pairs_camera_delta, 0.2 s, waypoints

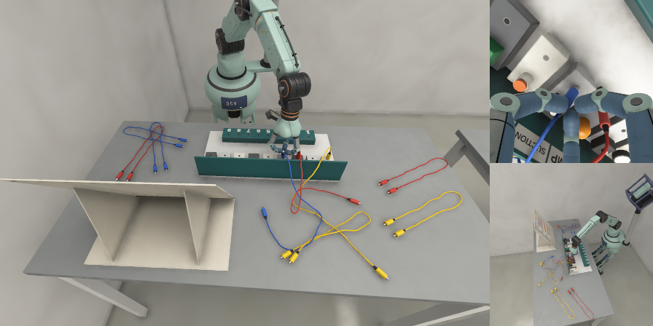R 143 -41 857, -1 74 67, 98 -13 16, 9, tips 0 -12 133, 11 7 133, -11 6 133. Base. Camera 688, -2 -67 -74

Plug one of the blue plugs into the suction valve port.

position x=+2 y=-3 z=+3 rotation rx=-0.3 ry=-0.1 rz=+0.2 grip=+1 index index_x=+1 index_y=-1 index_z=+0 middle middle_x=+0 middle_y=+0 middle_z=+0 | base forward=+0 left=+0 turn_left=+0.0
